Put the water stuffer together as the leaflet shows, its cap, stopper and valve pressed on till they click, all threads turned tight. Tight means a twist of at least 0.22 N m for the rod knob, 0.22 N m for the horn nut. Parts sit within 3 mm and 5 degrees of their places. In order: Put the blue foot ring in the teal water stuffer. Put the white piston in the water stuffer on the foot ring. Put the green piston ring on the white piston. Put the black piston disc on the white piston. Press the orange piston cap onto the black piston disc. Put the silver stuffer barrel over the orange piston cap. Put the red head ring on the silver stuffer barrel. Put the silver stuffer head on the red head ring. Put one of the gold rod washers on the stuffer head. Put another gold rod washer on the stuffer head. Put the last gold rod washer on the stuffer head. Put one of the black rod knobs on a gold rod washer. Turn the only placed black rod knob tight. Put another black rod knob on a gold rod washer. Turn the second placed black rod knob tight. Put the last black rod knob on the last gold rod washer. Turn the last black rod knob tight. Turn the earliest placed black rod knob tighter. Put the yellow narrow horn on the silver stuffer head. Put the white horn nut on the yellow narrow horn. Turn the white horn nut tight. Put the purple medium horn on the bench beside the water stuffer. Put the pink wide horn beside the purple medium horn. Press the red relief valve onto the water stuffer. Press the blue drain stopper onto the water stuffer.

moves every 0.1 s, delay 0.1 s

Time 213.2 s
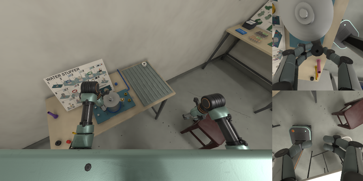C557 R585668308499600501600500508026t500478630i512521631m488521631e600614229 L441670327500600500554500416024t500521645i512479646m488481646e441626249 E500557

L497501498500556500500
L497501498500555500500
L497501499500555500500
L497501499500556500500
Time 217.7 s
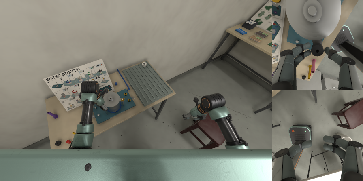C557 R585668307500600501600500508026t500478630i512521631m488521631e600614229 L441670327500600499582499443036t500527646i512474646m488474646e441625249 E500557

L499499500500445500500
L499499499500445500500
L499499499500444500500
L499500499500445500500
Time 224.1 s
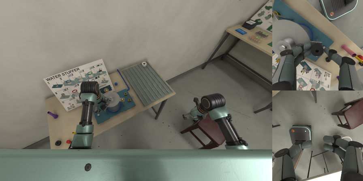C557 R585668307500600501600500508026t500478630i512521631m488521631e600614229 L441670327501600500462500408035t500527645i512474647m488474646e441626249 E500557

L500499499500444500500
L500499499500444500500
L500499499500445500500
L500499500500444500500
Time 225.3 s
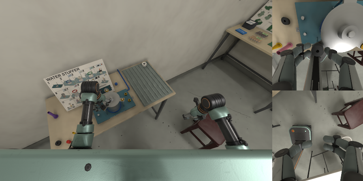C557 R585668308500600501600500508026t500478630i512521631m488521631e600614229 L441670328501600500586500551035t500527645i512474647m488474646e441625249 E500557

L499499499500445500500
L499500499500450500500
L499500499500468500500
L500499499500488500500
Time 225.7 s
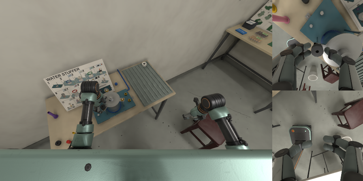C557 R585668307500600501600500508026t500478630i512521631m488521631e600614229 L441670328501600500528500596035t500527645i512474647m488474646e441625249 E500557

hold
L499499499
Lt500496500i500504500m500504500
L499499499500503500500t500495500i500505500m500505500
L500499499500506500500t500495500i500505500
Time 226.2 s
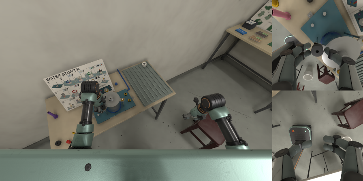C557 R585668307500600501600500508026t500478630i512521631m488521631e600614229 L441670328501600500524500597034t500526645i512475647m488475646e441625249 E500557

L500500499500508500500t500501500i500505500m500505500
L500500498500513500500t500501500i500505500m500505500
L500499498500529500500t500496499i500502499m500501499
L500499499501546500500t500489497i500505498m500503499
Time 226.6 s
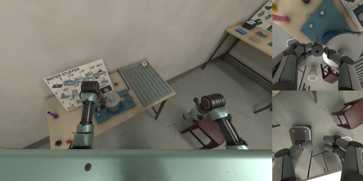C557 R585668307500600501600500508026t500478630i512521631m488521631e600614229 L441670328500600500536500593028t500525646i512480647m488480647e441625249 E500557

L500500500501554500500t500484495i500509497m500506498
L499500499500555500500t500485495i500510497m500509497
L499499499500556500500i500511496m500510497
L499499498500556500500
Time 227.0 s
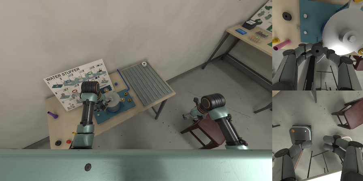C557 R585668307500600501600500508026t500478630i512521631m488521631e600614229 L441670328500600500590500544024t500521645i512480646m488480646e441625249 E500557

L499499498501555500500
L499499498500556499500
L499499498500556500500
L499499498500555500500
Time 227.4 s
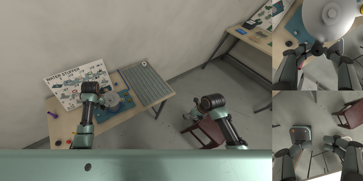C557 R585668307500600501600500508026t500478630i512521631m488521631e600614229 L441670327500600500593500463024t500521645i512480646m488481646e441626249 E500557

L499499498501555500500
L499499498500556500500
L498499498500556500500
L498499499500556500500
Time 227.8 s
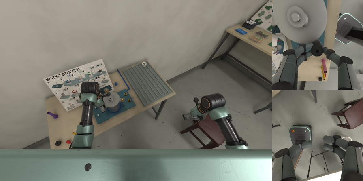C557 R585668307500600501600500508026t500478630i512521631m488521631e600614229 L441670327500600500536500407024t500521645i512480646m488481646e441626249 E500557

L498499499500556500500
L498499499500555500500
L498499499500555500500
L498499499500555500500
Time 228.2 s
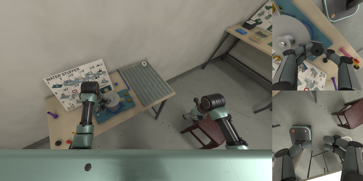C557 R585668307500600501600500508026t500478630i512521631m488521631e600614229 L441670327500600500455500411024t500521645i512480646m488481646e441626249 E500557

L498499499500555500500
L499499499500556500500
L499499499500555500500
L499499499500556500500
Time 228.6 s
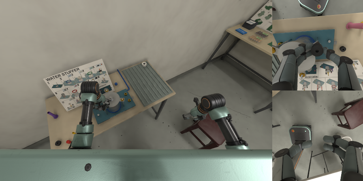C557 R585668307500600501600500508026t500478630i512521631m488521631e600614229 L441670327500600500404500472024t500521645i512480646m488480646e441626249 E500557

L499499499501556500500
L499499499501555500500
L499499499500555500500
L499499499500554500500
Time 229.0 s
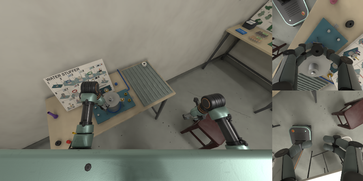C557 R585668307500600501600500508026t500478630i512521631m488521631e600614229 L441671328500600500415500552024t500521645i512480646m488480646e441626249 E500557

L499499499500547500500
L499499499500537500500
L499499499500522500500
hold
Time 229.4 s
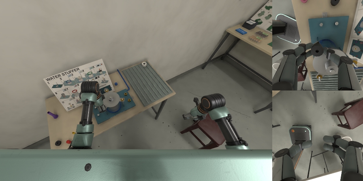C557 R585668307500600501600500508026t500478630i512521631m488521631e600614229 L441671328500600500468500595024t500521645i512480646m488480646e441625249 E500557

hold
hold
L498499499500496500500t500493498i500506499m500505499
L498499499500489500500t500501500i500501500m500501500
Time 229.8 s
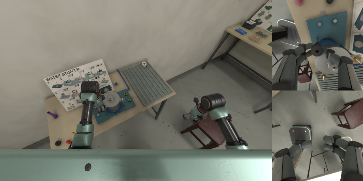C557 R585668307500600501600500508026t500478630i512521631m488521631e600614229 L441671328501600500474500596024t500521645i512480646m488480646e441625250 E500557

L498499499500476500500t500502500i500499500m500499500
L498500498500463500500t500503500i500497500m500497500
L499500499500454500500t500503500i500496500m500497500
L499499499500447500500m500497500
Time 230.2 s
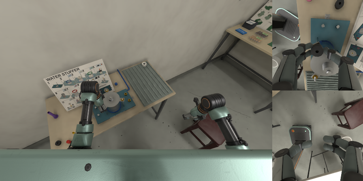C557 R585668308500600501600500508026t500478630i512521631m488521631e600614229 L441671328501600500444500583029t500524645i512478647m488478647e441625250 E500557

L500499499500445500500
L500499498500445500500
L500499498500444500500
L499499498500444500500t500501500i500499500
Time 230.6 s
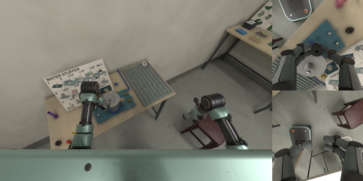C557 R585668307500600501600500508026t500478630i512521631m488521631e600614229 L441671328500600500401500517033t500526645i512475647m488475647e441626249 E500557

L499500499500445500500m500499500
L500500499500445500500
L500499499500444499500
L500499498500444499500
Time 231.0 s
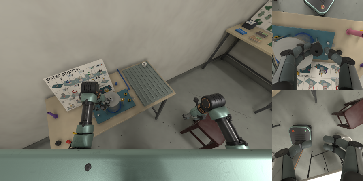C557 R585668307500600501600500508026t500478630i512521631m488521631e600614229 L441671327500600500428500431035t500527646i512474647m488474647e441626249 E500557

L500499498500444500500
L500499499500445500500
L500499499500445500500
L500499499500445500500
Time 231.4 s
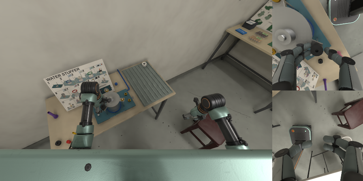C557 R585668307500600501600500508026t500478630i512521631m488521631e600614229 L441671327500600500503500400035t500527646i512474647m488474647e441626249 E500557

L500500500500445499500
L500500500500445499500
L500499499499445500500
L500499499499445500500
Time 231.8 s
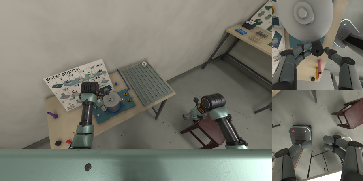C557 R585668307500600501600500508026t500478630i512521631m488521631e600614229 L441671327501600500568500427035t500527646i512474647m488474647e441626249 E500557

L500499500500445500500
L499499500500445500500
L499499499500445500500
L499499499500446500500
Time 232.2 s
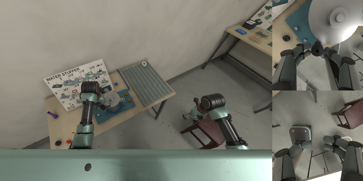C557 R585668307500600501600500508026t500478630i512521631m488521631e600614229 L441671328501600500600499502035t500527646i512474647m488474647e441625249 E500557

L500500499500446500500
L499500500500445500500
L499499500500445500500
L499499500500450500500
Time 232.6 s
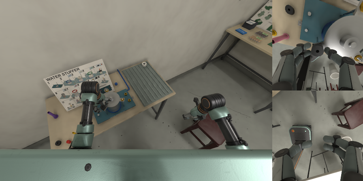C557 R585668307500600501600500508026t500478630i512521631m488521631e600614229 L441671328501600500566500575035t500527646i512474647m488474647e441625249 E500557

L499499499500468500500
L499499499500489500500
hold
hold
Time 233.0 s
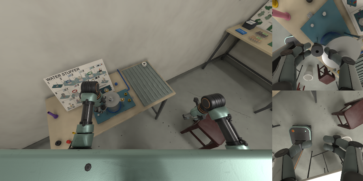C557 R585668307500600501600500508026t500478630i512521631m488521631e600614229 L441671328500600500524500597035t500527646i512474647m488474647e441625249 E500557

L500499499500503500500t500496500i500505500m500505500
L500499499500506500500t500495500m500506500
L500500499500509500500t500495500i500505500m500506500
L500500498500513500500t500495500i500505500m500506500
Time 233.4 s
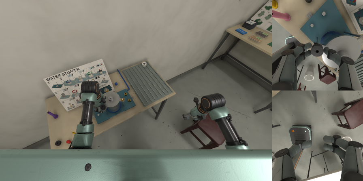C557 R585668307500600501600500508026t500478630i512521631m488521631e600614229 L441670328500600500528500596029t500524646i512477647m488478647e441625249 E500557

L500499498500529500500t500497499i500502499m500502499
L499499499500546500500t500492497i500506498m500506498
L500500499500553500500t500487495i500510497m500509497
L500499498501556500500t500485494i500510496m500510496
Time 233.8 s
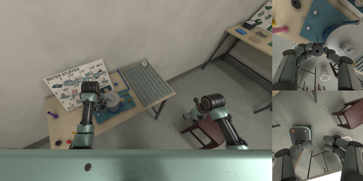C557 R585668307500600501600500508026t500478630i512521631m488521631e600614229 L441671328500600500572500569025t500522645i512480647m488480647e442625249 E500557

L499499498501556500500i500511497m500511497
L499499498500555500500
L499499498500555500500t500488496i500508498m500509498
L499499498500556500500t500486495i500509497m500510497
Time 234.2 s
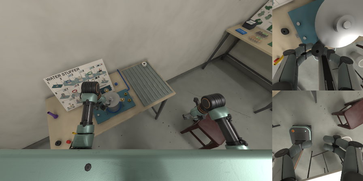C557 R585668307500600501600500508026t500478630i512521631m488521631e600614229 L441671328500600500600500504024t500521645i512481646m488481647e442626249 E500557

L499499498500556500500t500488496i500508497m500509497
L499499498500556500500t500489497i500507498m500508498
L498499498500556499500t500488496i500509497m500509497
L498499498500556499500t500486495i500510497m500510496
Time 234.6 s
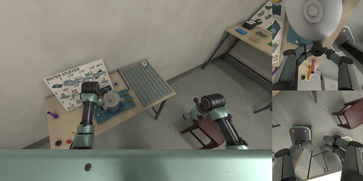C557 R585668307500600501600500508026t500478630i512521631m488521631e600614229 L441671327500600500570500429024t500521645i512480646m488481647e442626249 E500557

L498499498500556500500m500511496
L498499498500555500500
L498499498500555500500t500486495
L498499499501555500500
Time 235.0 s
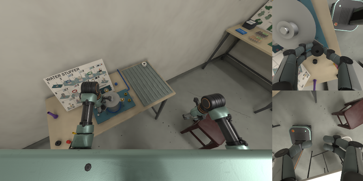C557 R585668307500600501600500508026t500478630i512521631m488521631e600614229 L441671327501600500494500400024t500521645i512480647m488481647e441626249 E500557

L498499499501556500500
L498499499500556500500t500488496i500509497m500509497
L498499499500556500500t500490497i500508498m500508498
L498499499500556500500t500489496i500509497m500510497
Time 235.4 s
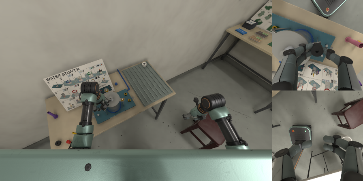C557 R585668307500600501600500508026t500478630i512521631m488521631e600614229 L441671327501600500423501436024t500521645i512480647m488480647e441626249 E500557

L499499499501555500500t500487495i500511496m500511496
L499499500501555500500m500512496
L499499500501555500500
L499499499500556500500
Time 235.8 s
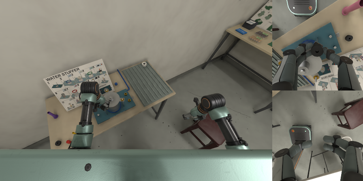C557 R585668307500600501600500508026t500478630i512521631m488521631e600614229 L441671328501600500403501524024t500521645i512480646m488480647e440626249 E500557

L499499499500556501500t500491497i500508498m500508498
L499499499501555500500t500490497
L499499499501547500500t500488496i500509497m500510497
L499499499500537500500i500510497
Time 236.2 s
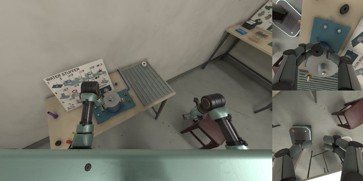C557 R585668307500600501600500508026t500478630i512521631m488521631e600614229 L441671328501600500443500582024t500521645i512480647m488480647e440625249 E500557

L499499499500521500500t500486495i500511496m500512496
hold
hold
L499499499500495500500t500489496i500508497m500509497
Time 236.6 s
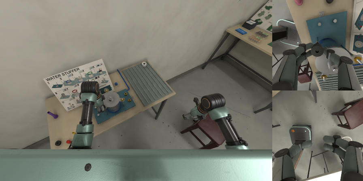C557 R585668307500600501600500508026t500478630i512521631m488521631e600614229 L441671328501600500475500597024t500521645i512480646m488480647e441625249 E500557

L499499499500489500500t500496499i500503499m500503499
L499499499500477500500t500501500i500499500m500499500
L499499499500463500500t500502500i500498500m500498500
L499499498500453500500t500503500i500497500m500497500
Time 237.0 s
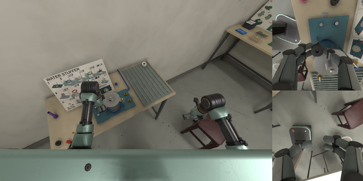C557 R585668307500600501600500508026t500478630i512521631m488521631e600614229 L441671328501600500458500591026t500522646i512479646m488479647e441625249 E500557

L499499499500448500500t500504500i500496500m500496500
L499500499500445500500i500497500m500497500
L499500499500445500500m500498500
L499499498500444500500
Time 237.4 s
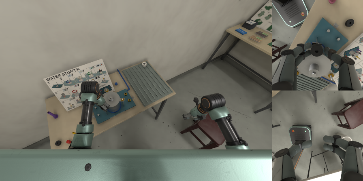C557 R585668307500600501600500508026t500478630i512521631m488521631e600614229 L441671328500600500404500527034t500526646i512475647m488475647e441626249 E500557

L500499498500445500500
L500499498500445499500
L500499498500445499500
L500499499499444500500
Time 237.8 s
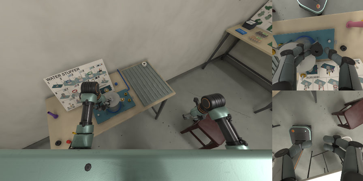C557 R585668307500600501600500508026t500478630i512521631m488521631e600614229 L441671327500600500410500457035t500527646i512475647m488474647e441626249 E500557

L500500499499445500500
L500499499500444500500
L500499499500445500500
L500499499500444500500
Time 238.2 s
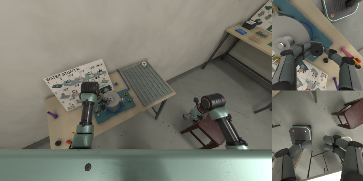C557 R585668307500600501600500508026t500478630i512521631m488521631e600614229 L441671327500600500482500402035t500527646i512475647m488474647e441626249 E500557

L500499499500445500500
L500499499500444500500
L500500499500444500500
L500500499500444500500
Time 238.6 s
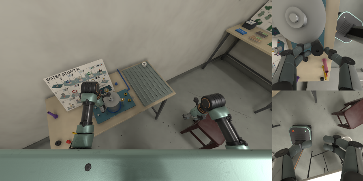C557 R585668307500600501600500508026t500478630i512521631m488521631e600614229 L441671327500600500551500414035t500527646i512475647m488474647e441626249 E500557

L500499499500444500500
L500499500500444500500
L500499500500444500500
L499499500500445500500
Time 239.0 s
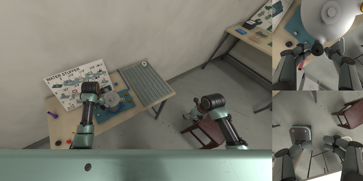C557 R585668307500600501600500508026t500478630i512521631m488521631e600614229 L441671328500600500600500491035t500527646i512475647m488474647e442625249 E500557

L499499500500448500500
L499499499500465500500
L500499499500484500500
L500500499500495500500
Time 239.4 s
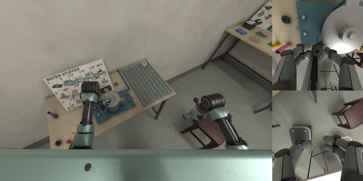C557 R585668307500600501600500508026t500478630i512521631m488521631e600614229 L441671328500600500587500549035t500527646i512475647m488474647e441625249 E500557

hold
L499499499
hold
Lt500495500i500504500m500505500
L499499499500503500500i500505500m500506500
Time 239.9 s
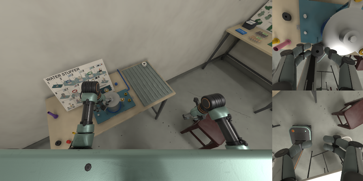C557 R585668307500600501600500508026t500478630i512521631m488521631e600614229 L441671328500600500585500552035t500527646i512475647m488475647e441625249 E500557

L499499499500506500500t500495500i500505500m500506500
L500500499500508500500t500499500i500505500m500506500
L500500498501513500500i500505500m500501500
L500499498501529499500t500495499i500502500m500503499
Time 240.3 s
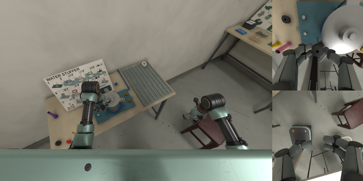C557 R585668307500600501600500508026t500478630i512521631m488521631e600614229 L441671328500600500590500544027t500523646i512480647m488480647e441625250 E500557

L500499499500546499500t500489497i500505498m500507498
L499500499500553500500t500488496i500507497m500508497
L499500499501555500500i500508497
L499499499501555500500t500489496i500509497m500509497
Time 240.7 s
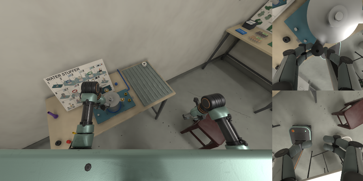C557 R585668307500600501600500508026t500478630i512521631m488521631e600614229 L441671327501600500598499478024t500522646i512480647m488481647e441626249 E500557

L499499499500555500500
L499499499500556500500
L499499499500556500500
L499499499501556500500
